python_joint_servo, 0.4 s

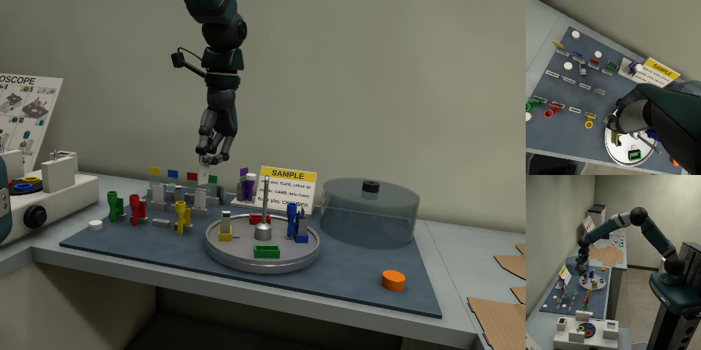R joints 30 41 90 50 11, 515 -239 149, -45 39 -80, 60 -52 -60, 0, tips 16 53 117, 21 42 64, 4 45 116. Torso joints 728. Base. Camera -186 -270 313, 96 -12 -26, -10 -99 7
arm.servo_j([0.525, 0.709, 1.565, 0.866, 0.189])
arm.gripper.move(0.000)
arm.move_thumb(0.016, 0.053, 0.117)
arm.move_index(0.021, 0.042, 0.064)
arm.move_middle(0.004, 0.045, 0.116)
torso.move(0.728)
base.move(0.000, 0.000, 0.000)

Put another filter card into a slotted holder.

arm.servo_j([0.592, 0.667, 1.656, 0.822, -0.397])
arm.move_thumb(0.012, 0.054, 0.116)
arm.move_middle(0.005, 0.042, 0.114)
